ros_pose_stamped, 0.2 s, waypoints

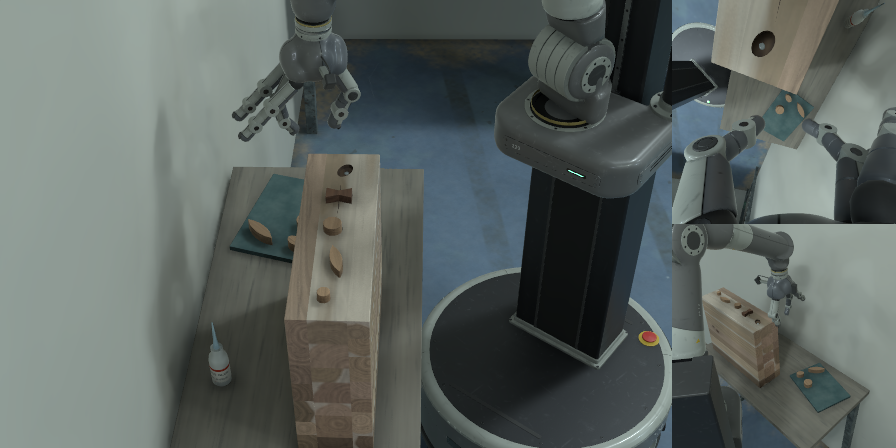R 430 -285 363, 5 -3 -100, 82 -57 6, 51, tips 0 -38 176, 30 125 157, 0 36 178, -30 124 157. Base. Camera 1491 729 1444, -55 -50 -67, -65 76 -4
pose: {position: {x: 0.4302, y: -0.2849, z: 0.3626}, orientation: {x: 0.887, y: 0.461, z: 0.014, w: 0.025}}
gripper: {position: 0.0506}
thumb: {thumb_x: 0.0000, thumb_y: -0.0383, thumb_z: 0.1762}
index: {index_x: 0.0303, index_y: 0.1246, index_z: 0.1571}
middle: {middle_x: 0.0000, middle_y: 0.0356, middle_z: 0.1782}
ring: {ring_x: -0.0303, ring_y: 0.1242, ring_z: 0.1575}
base: {forward: 0.0000, left: 0.0000, turn_left: 0.000}

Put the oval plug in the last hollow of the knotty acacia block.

pose: {position: {x: 0.4064, y: -0.3230, z: 0.3235}, orientation: {x: 0.848, y: 0.530, z: 0.012, w: 0.024}}
gripper: {position: 0.0501}
thumb: {thumb_x: 0.0000, thumb_y: -0.0373, thumb_z: 0.1762}
index: {index_x: 0.0303, index_y: 0.1250, index_z: 0.1570}
middle: {middle_x: 0.0000, middle_y: 0.0357, middle_z: 0.1782}
ring: {ring_x: -0.0303, ring_y: 0.1244, ring_z: 0.1574}
